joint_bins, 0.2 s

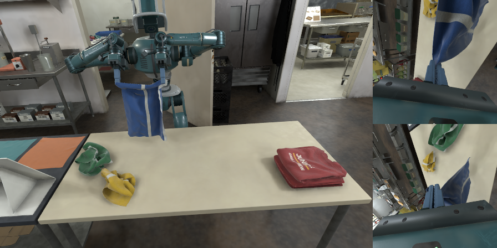R joints 95 38 -66 114 70 -103 -22, 493 -141 1172, 58 0 -82, -82 0 -58, 2. L joints 114 30 -90 109 80 -88 -11, 493 79 1163, 56 1 -83, -83 0 -56, 4. Torso joints 416. Base. Camera 1467 169 1524, -85 1 -53, 4 100 -5

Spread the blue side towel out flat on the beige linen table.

128 127 128 128 128 128 128 0 128 128 128 128 128 128 128 14 128 130 140 128
